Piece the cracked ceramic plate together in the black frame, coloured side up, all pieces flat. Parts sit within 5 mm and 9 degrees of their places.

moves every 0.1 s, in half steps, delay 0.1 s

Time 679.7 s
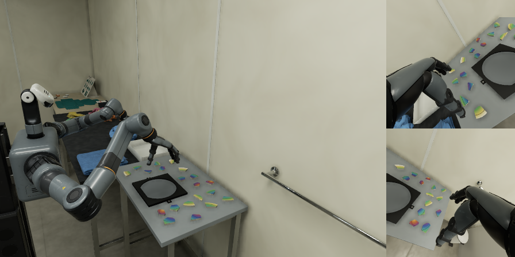C521 R472635502501600500589499546096t517487622i529606624m506607625r482607621e420630416 L416649606500600500411500455096t517513622i529394623m506393625r482393621e322644633

hold
R500496500 L500496500
R500488500e500488500 L500488500e500488500
R500474500e498474499 L500474500e500474500
R498462499e500464500 L498462499e500464500
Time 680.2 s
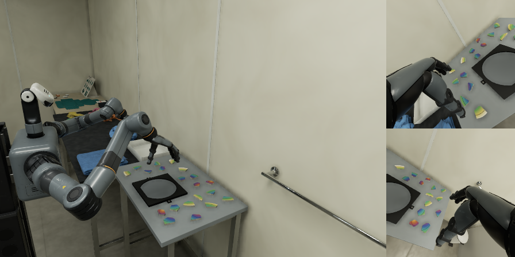C521 R472633502501600500589500546096t517487622i529606624m506607625r482607621e420630416 L416647606500600500411500455096t517513622i529394623m506393625r482393621e322643633

R498454499e502460501 L498454499e503458499
R500448500e502454504 L500448500e503454499
R500448500e502452501 L500450500e502452501
R500462500e500460500 L500462500e500460500
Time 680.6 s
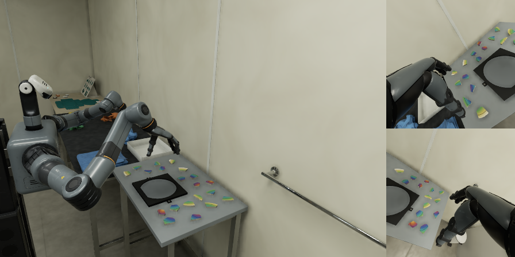C521 R472623502501600500589500546096t517487622i529606624m506607625r482607621e420621417 L416637606500600500411500455096t517513622i529394623m506393625r482393621e323634633

R500462500e500462500 L500460500e500462500
R500458500e500458500 L500456500e500458500
R500456500e500456500 L500456500e500456500
R500458500e500458500 L500458500e498458499
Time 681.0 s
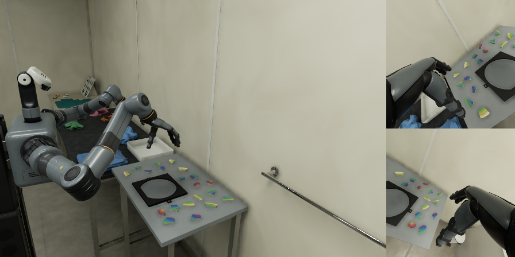C521 R472614502501600500589500546096t517487622i529606624m506607625r482607621e420612417 L416628606500600500411500455096t517513622i529394623m506393625r482393621e323625633

R500454500e500456500 L500456500e500456500
R500456500e500456500 L500458500e498456499
R500458500e498456499 L499458502e497456501
R497460501e498458499 L500460500e500460500
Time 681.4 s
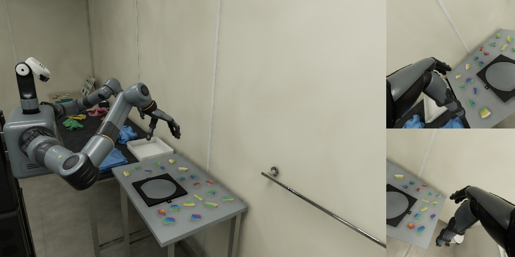C521 R472605502501600500589500546096t517487622i529606624m506607625r482607621e420602417 L416620606500600500411500455096t517513622i529394623m506393625r482393621e323615633

R497460501e500460500 L498460499e500462500
R500462500e500462500 L498462499e500462500
R500466500e500464500 L500466500e498464499
R500474500e496466495 L500474500e496466499
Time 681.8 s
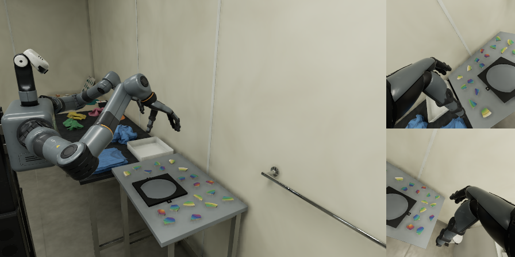C521 R472596502501600500589500546096t517487622i529606624m506607625r482607621e420594417 L416611606500600500411500455096t517513622i529394623m506393625r482393621e323607633

R500486500 L500486500e496480499
hold
hold
hold
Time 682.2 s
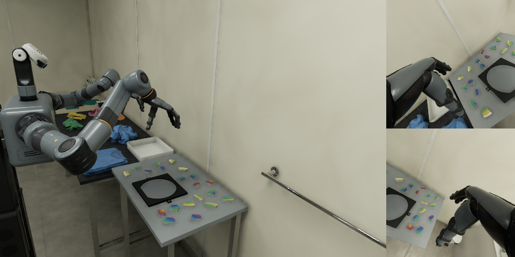C521 R472594502501600500589500546096t517487622i529606623m506607625r482607621e420589416 L416608606500600500411500455096t517513622i529394623m506393625r482393621e322603633

hold
hold
B504500498
B512500494
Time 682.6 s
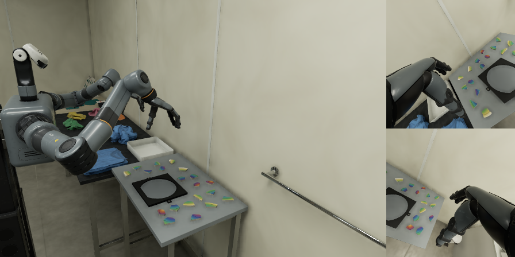C521 R472594502501600500589500546096t517487622i529606623m506607625r482607621e420589416 L416608606500600500411500455096t517513622i529394623m506393625r482393621e322603633

B523500489
B533499483
B543499479
R512506501 B551499476
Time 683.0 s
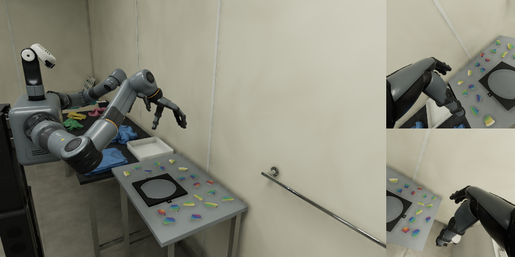C521 R480593501501600500590499543096t517487622i529606623m506607625r482607621e425589417 L429608607501600500409501458096t517513622i529394623m506393625r482393621e333603637

L507502500 B557499475
B561498471
B564498469
B566498470
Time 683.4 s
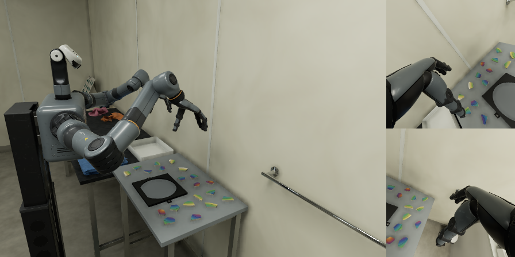C521 R503594498501600500594499535096t517487622i529606623m506607625r482607621e439589419 L460608609500600500406500466096t517513622i529394623m506393625r482393621e365603645

B565498471
B561498472
B556498474
B549499478
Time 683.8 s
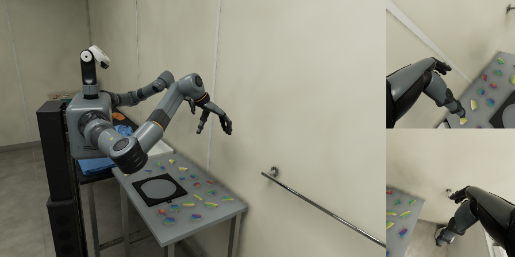C521 R528594494500600500596500527096t517487622i529606623m506607625r482607621e456589420 L495609607500600500403500474096t517513622i529394623m506393625r482393621e403603652

B541499482
R493496500 L491496499 B531499486
B521500490
B510500497
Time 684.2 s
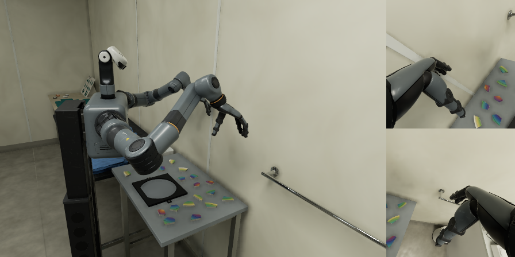C521 R542594490500600500598500522096t517487622i529606623m506607625r482607621e467589420 L515609605500600500402500479096t517513622i529394623m506393625r482393621e429603655

B503500505
B500500519
R492496502 B500500537
L499500504 B500500553
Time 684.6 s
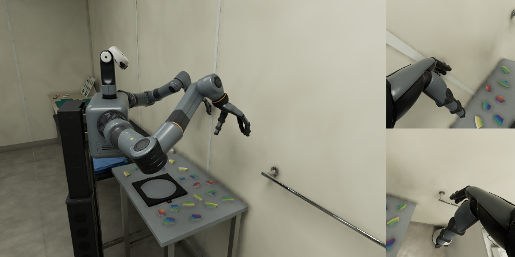C521 R543594494501600500597499525096t517487622i529606623m506607625r482607621e472589422 L513608608500600500403500476096t517513622i529394623m506393625r482393621e429603656

R503502509 L502502508 B500500563
R503500509 B500500568
L498500503 B500500567
B500500560
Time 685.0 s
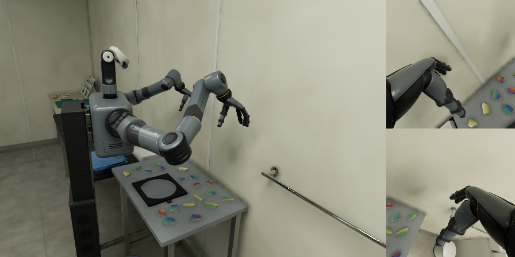C521 R548594524500600500591500543096t517487622i529606623m506607625r482607621e490589437 L496608630500600500409500459096t517513622i529394623m506393625r482393621e407603660

B500500548
R502500494 B500500533
R503502495 L503500495 B500500515
R504502493 L506500494
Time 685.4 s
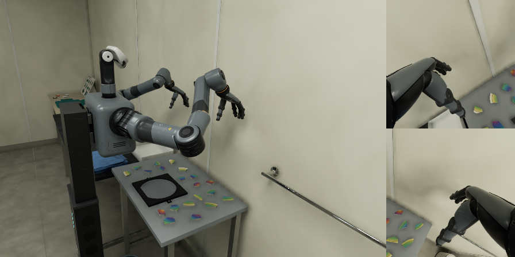C521 R547593542501600500584500553096t517487622i529606623m506607625r482607621e503589452 L482608641500600500415500448096t517513622i529394623m506393625r482393621e387603660

hold
hold
hold
hold
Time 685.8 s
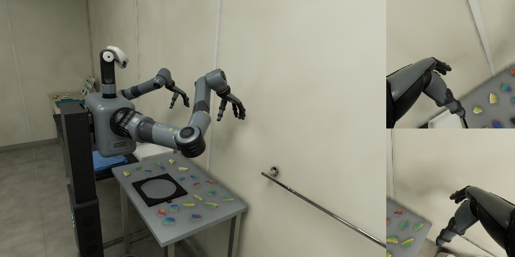C521 R547594542501600500584500554096t517487622i529606623m506607625r482607621e502589452 L483608641500600500415500447096t517513622i529394623m506393625r482393621e387603660

hold
hold
hold
hold
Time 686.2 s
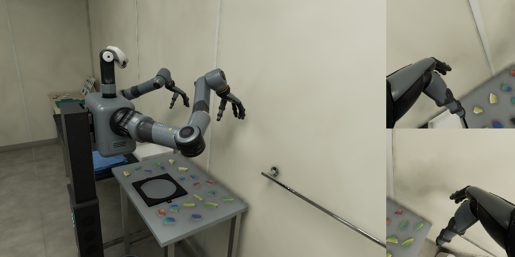C521 R547594542501600500584500554096t517487622i529606623m506607625r482607621e502589452 L483608641500600500415500447096t517513622i529394623m506393625r482393621e387603660

hold
Lm500504500
Lm500524498r501516502
Lm500550481r504543493
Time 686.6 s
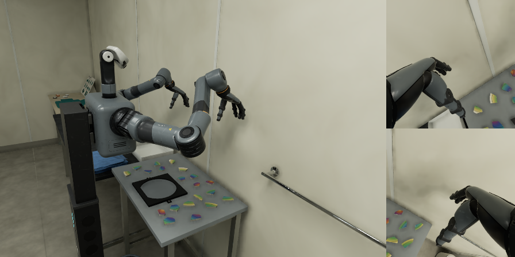C521 R547594542501600500584500554096t517487622i529606623m506607625r482607621e502589452 L483608641500600500415500447096t517513622i529394623m506396625r482394621e387603660

Li500501500m500555457r505561466
Lm500534458r503547449
Lm500512474
Lm500503492
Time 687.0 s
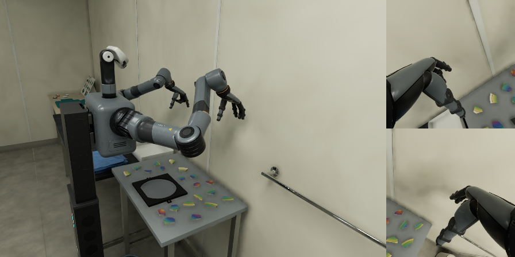C521 R547594542501600500584500554096t517487622i529606623m506607625r482607621e503589452 L483608641500600500415500447072t517513622i529395624m506454586r487456590e387603660

Lm500501495r500501493
Lr500500495
Rm500496500
Rm500476498r501485501
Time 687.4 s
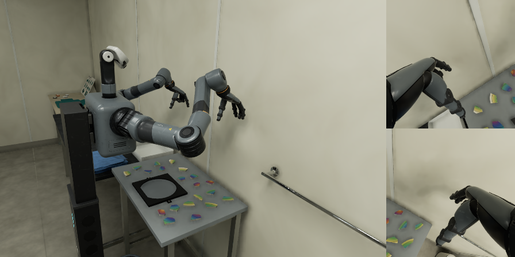C521 R547594542501600500584500554096t517487622i529606623m506607625r482607621e503589452 L483608641500600500415500447071t517513622i529395624m506456576r487460568e387603660

Rm500450481r504457493
Ri500499500m500445457r505439466
Rm500466458r503452449
Rm500488474
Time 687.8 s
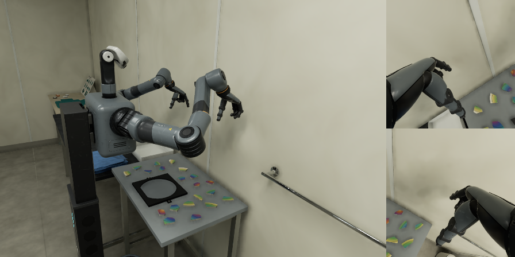C521 R547594542501600500584500554073t517487622i529605624m506549594r487550600e503589452 L483608641500600500415500447071t517513622i529395624m506456575r487460567e387603660

Rm500497492
Rm500499495r500499494
Rr500501495
R499506502
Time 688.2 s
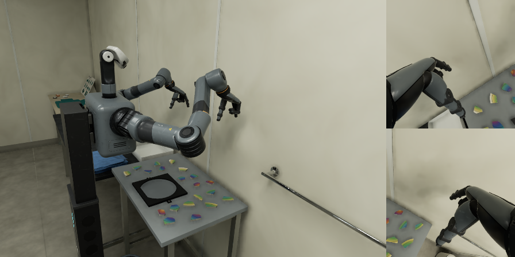C521 R547594542501600500584500554071t517487622i529605624m506544578r487539570e502589452 L483608641500600500415500447071t517513622i529395624m506456575r487460567e387603660

R497514505
R494540516499496502500
R491572528499494502500
R488604540498494503500
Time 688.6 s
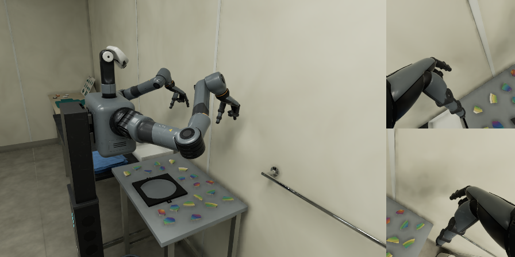C521 R546600544500600499583500555071t517487622i529605624m506544575r487540567e503590452 L483608641500600500415500447071t517513622i529395624m506456575r487460567e387603660

R485626548498492503500
R482638553498490503500
R479640553498490503500
R480640552498490503500
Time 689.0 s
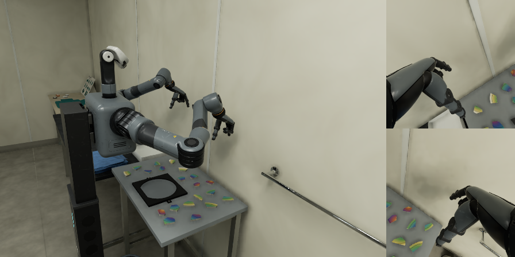C521 R543627554497600497580504560071t517487622i529605624m506544575r487540567e504601455 L483608641500600500415500447071t517513622i529395624m506456575r487460567e387603660

R480640552498490503500
R480640552498490503500
R481640554498490503500
R482642553498492503500
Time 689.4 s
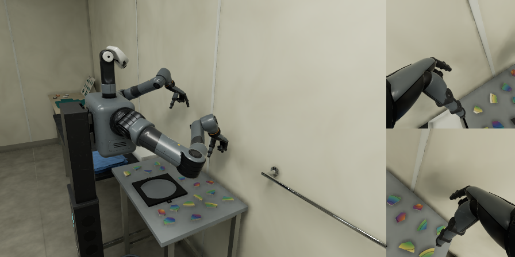C521 R539653564495600495575507566071t517487622i529605624m506544575r487540567e504616462 L483608641500600500415500447071t517513622i529395624m506456575r487460567e387603660

R480640552496492502500
R480638552496490502500e488556554
R480638552498490503500e486552558
R485622545498492503500
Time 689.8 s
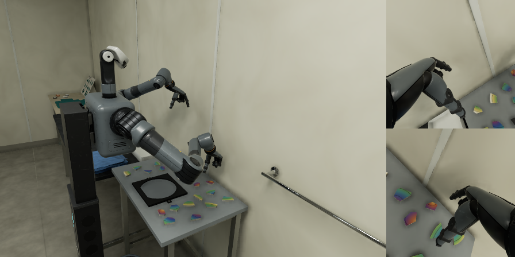C521 R533686577492599491569512571071t517487622i529605624m506544575r487540567e502629473 L483608641500600500415500447071t517513622i529395624m506456575r487460567e387603660

R487600537499494502500
R493566524500496500500
R498536511500498500500
R501512503
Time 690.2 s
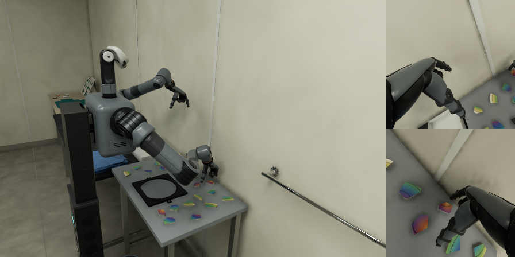C521 R531705584491599490566514574071t517487622i529605624m506544575r487540567e498638483 L483608641500600500415500447071t517513622i529395624m506456575r487460567e387603660

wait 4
R500500500
hold
hold
hold
R500502500
R498504499
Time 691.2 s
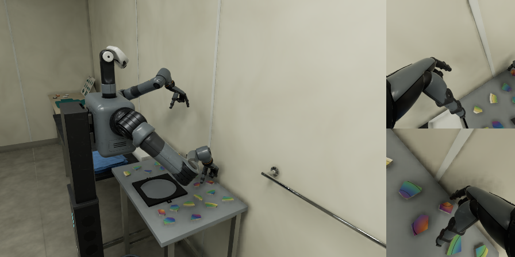C521 R531706584491599490566514574071t517487622i529605624m506544575r487540567e498638484 L483608641500600500415500447071t517513622i529395624m506456575r487460567e387603660

R499506497
R499508497
R498508499
R498510499
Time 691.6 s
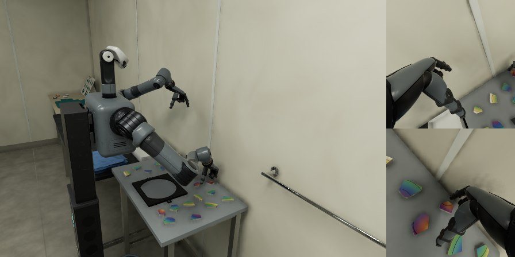C521 R531707584491599490566514574071t517487622i529605624m506544575r487540567e498639484 L483608641500600500415500447071t517513622i529395624m506456575r487460567e387603660

R500510500
R500510500
R500508500
R500508500
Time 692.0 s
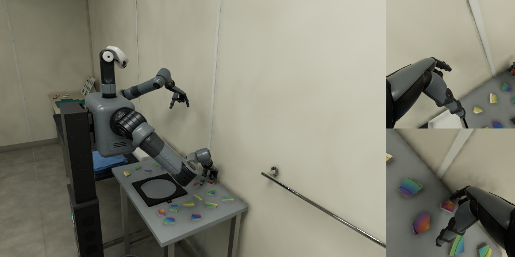C521 R531709584491599490566514574071t517487622i529605624m506544575r487540567e497639485 L483608641500600500415500447071t517513622i529395624m506456575r487460567e387603660

R500506500
R500506500
R500508500
R499508497
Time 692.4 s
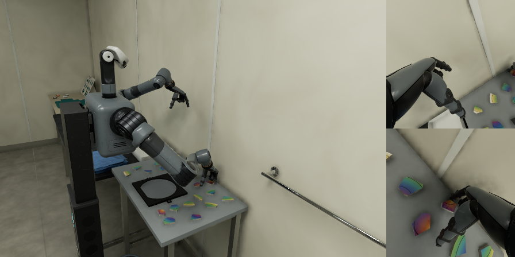C521 R531711584491599490566514574071t517487622i529605624m506544575r487540567e497640485 L483608641500600500415500447071t517513622i529395624m506456575r487460567e387603660

R499506497
R500506500
R500508500
R500500500
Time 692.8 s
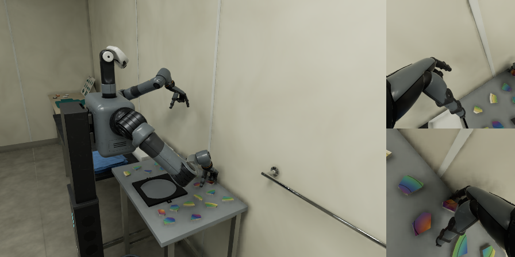C521 R531712584491599490566513574071t517487622i529605624m506544575r487540567e496640485 L483608641500600500415500447071t517513622i529395624m506456575r487460567e387603660

Ri500501500
R500500500
hold
hold
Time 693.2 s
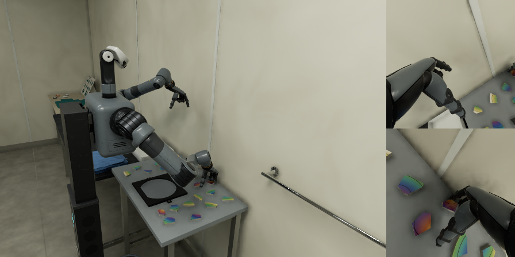C521 R531712584491599490566513574071t517487622i529605624m506544575r487540567e496640485 L483608641500600500415500447071t517513622i529395624m506456575r487460567e387603660

hold
R499498497
R494496494
R487498484
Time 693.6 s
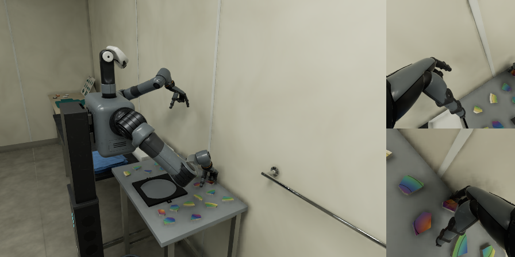C521 R530712583491599490566513574071t517487622i529606624m506544575r487540567e496640485 L483608641500600500415500447071t517513622i529395624m506456575r487460567e387603660

R481498475
R477498473
R477500473
R485500483
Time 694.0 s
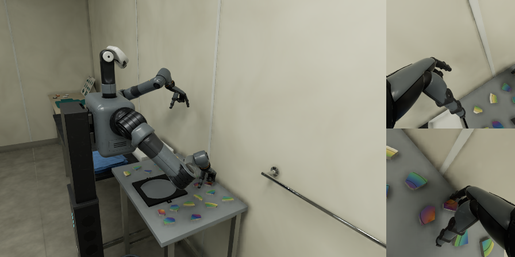C521 R527711579491599490566514574071t517487622i529606624m506544575r487540567e495641480 L483608641500600500415500447071t517513622i529395624m506456575r487460567e387603660

R491500492
R498496499
R502490504
R502480504
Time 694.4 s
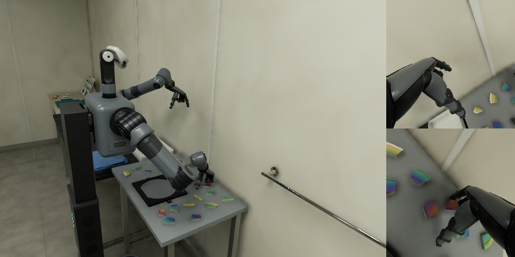C521 R524711577491599490566514574071t517487622i529606624m506544575r487540567e494641477 L483608641500600500415500447071t517513622i529395624m506456575r487460567e387603660

R500472500
R500474500
R500480500
R500488500
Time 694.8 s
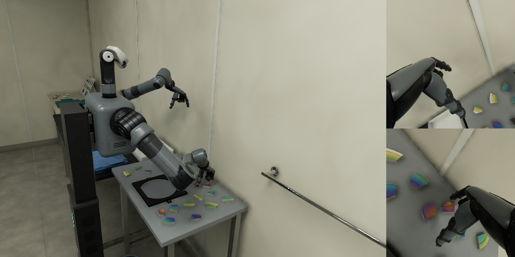C521 R525706577491599490566514574071t517487622i529606624m506544575r487540567e495639476 L483608641500600500415500447071t517513622i529395624m506456575r487460567e387603660

hold
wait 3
R500500500
hold
hold
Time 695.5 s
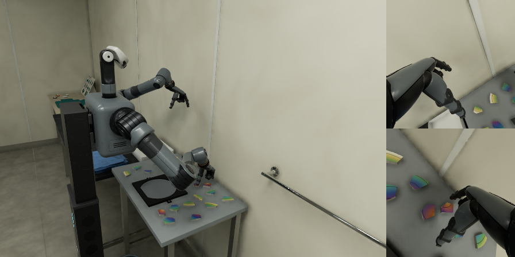C521 R525705577491599490566514574071t517487622i529606624m506544575r487540567e496639476 L483608641500600500415500447071t517513622i529395624m506456575r487460567e387603660

R502500494500498500500t500505502i499494502
R504500483501496498500t500511502i499489502
R508502459504488498500t500511501i499489501
R513504434505480496500t500511500i499489499e499466432
R516506407506472494500t500509495i499491494e498446412
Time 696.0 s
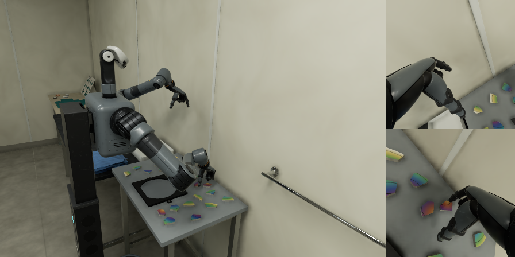C521 R526705573492599491563512577056t517497624i528595626m506544575r487540567e495637472 L483608641500600500415500447071t517513622i529395624m506456575r487460567e387603660

R520506391509466494500t500512488i499489488
R521504385511464495500t500512485i499489485
R522502387509464497500t500510489i499491490
R518504401508468498500t500504500i500497499m500500499
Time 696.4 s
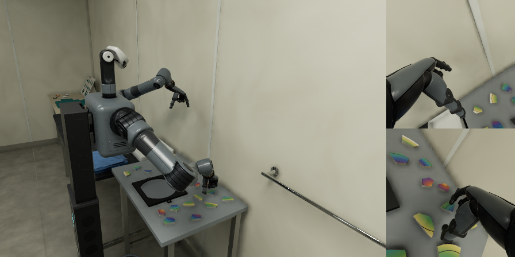C521 R529706551498600496543505590033t517512613i527580614m506544575r487540567e494624453 L483608641500600500415500447071t517513622i529395624m506456575r487460567e387603660

R515506423507474500500t500500498i500500499
R510506452506484499500t500499501i500500498
R507506476501492498500t500505501i499492496m500500498r500500498
R501510491t500500498i500498499m500500501r500500501
